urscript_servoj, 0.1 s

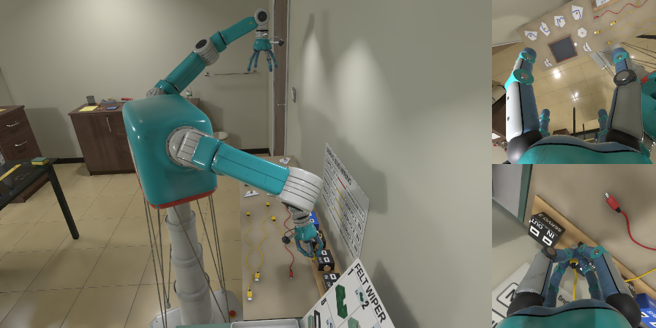R joints 56 69 -95 111 49 -69 16, 366 -422 97, 12 -34 -93, 59 78 -21, 8, tips 0 -4 119, 5 0 118, 0 17 124, -17 0 123. L joints 122 39 -88 38 -64 115 -62, 530 217 651, 0 0 -100, 0 -100 0, 126, tips 0 73 123, 73 0 123, 0 -73 123, -73 0 123. Torso joints 604. Base. Camera -162 -1034 868, 38 81 -45, 90 -44 -4
servoj([0.9718, 1.2109, -1.6666, 1.9377, 0.8506, -1.1977, 0.2729]) # right
rq_move(239) # right
set_thumb([0.000, -0.004, 0.119]) # right
set_index([0.005, 0.000, 0.118]) # right
set_middle([0.000, 0.017, 0.124]) # right
set_ring([-0.017, 0.000, 0.123]) # right
servoj([2.1324, 0.6867, -1.5294, 0.6653, -1.1148, 2.0128, -1.0869]) # left
rq_move(0) # left
set_thumb([0.000, 0.073, 0.123]) # left
set_index([0.073, 0.000, 0.123]) # left
set_middle([0.000, -0.073, 0.123]) # left
set_ring([-0.073, 0.000, 0.123]) # left
set_torso([0.604])
set_base([0.000, 0.000, 0.0000])

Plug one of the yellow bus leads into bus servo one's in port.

servoj([0.9339, 1.2192, -1.6221, 1.9708, 0.7697, -1.1698, 0.4356]) # right
rq_move(255) # right
set_thumb([0.000, 0.014, 0.103]) # right
set_index([-0.022, 0.000, 0.095]) # right
set_middle([0.000, -0.024, 0.090]) # right
set_ring([0.022, 0.000, 0.091]) # right
servoj([2.1324, 0.6875, -1.5293, 0.6663, -1.1148, 2.0126, -1.0866]) # left
set_base([0.000, 0.000, 0.0006])
